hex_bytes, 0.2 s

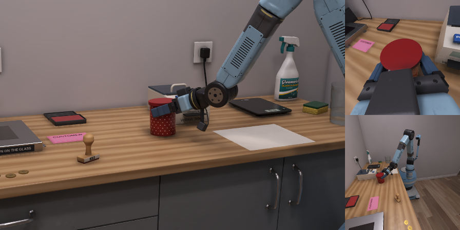R -8 467 1802, -77 41 48, 53 0 85, 83. Camera 548, 1 26 97, 100 -4 0

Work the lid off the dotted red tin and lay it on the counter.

7E980B7F5808701808385
